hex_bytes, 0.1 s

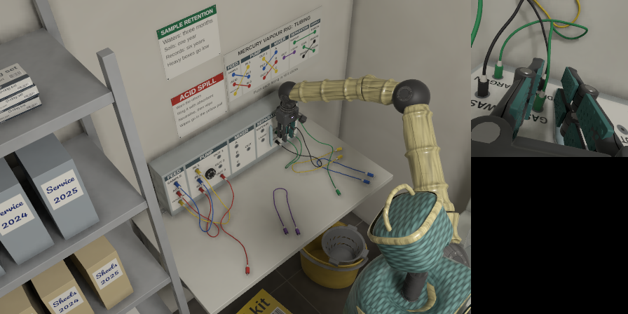R 112 1393 1512, -6 100 7, -77 0 -64, 26. Base. Camera 1539, -5 71 71, 100 7 0

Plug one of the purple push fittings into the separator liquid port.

8898407F77EE7FA72EC5A800800800
